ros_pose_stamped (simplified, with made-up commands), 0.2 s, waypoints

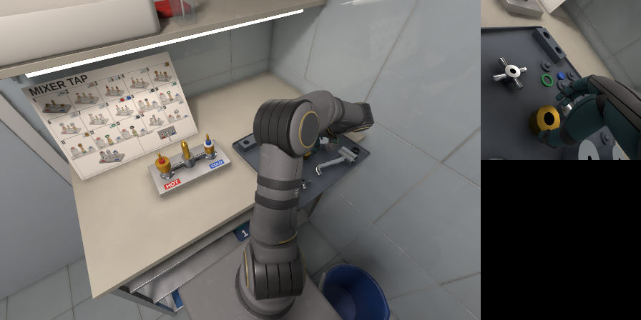R 302 -361 45, 0 0 -100, 99 15 0, 51, tips 13 7 104, 20 71 105, 6 72 105. Base. Head -34 50. Camera 3 114 591, 53 -36 -76, -56 -83 0
pose: {position: {x: 0.3020, y: -0.3610, z: 0.0451}, orientation: {x: 0.651, y: 0.759, z: 0.000, w: 0.002}}
gripper: {position: 0.0515}
thumb: {thumb_x: 0.0132, thumb_y: 0.0072, thumb_z: 0.1043}
index: {index_x: 0.0200, index_y: 0.0711, index_z: 0.1050}
middle: {middle_x: 0.0056, middle_y: 0.0716, middle_z: 0.1054}
base: {forward: 0.0000, left: 0.0000, turn_left: 0.000}
head: {pan: -0.600, tilt: 0.871}

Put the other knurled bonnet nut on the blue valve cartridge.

pose: {position: {x: 0.3013, y: -0.3608, z: 0.0297}, orientation: {x: 0.651, y: 0.759, z: 0.002, w: 0.001}}
thumb: {thumb_x: 0.0131, thumb_y: 0.0074, thumb_z: 0.1043}
index: {index_x: 0.0200, index_y: 0.0712, index_z: 0.1050}
middle: {middle_x: 0.0056, middle_y: 0.0718, middle_z: 0.1054}
base: {forward: 0.0000, left: 0.0001, turn_left: 0.000}
head: {pan: -0.602, tilt: 0.872}
